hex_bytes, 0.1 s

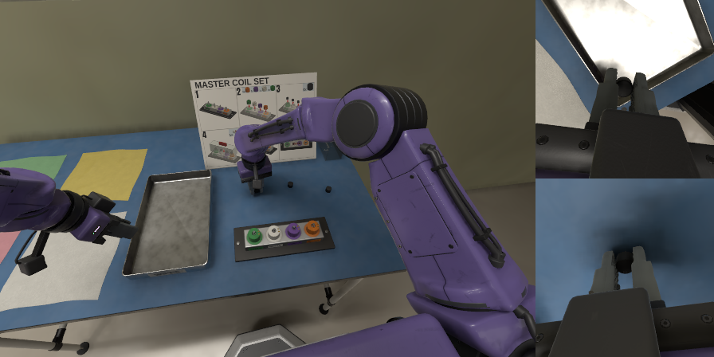R -39 581 443, 0 100 0, 95 0 31, 19. L -317 448 228, 17 95 26, 84 0 -54, 18. Base. Head -12 50. Camera 602, 0 77 64, 100 0 0

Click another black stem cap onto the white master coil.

7C1801763800800800FFF800800800800800800FFF800800800800800
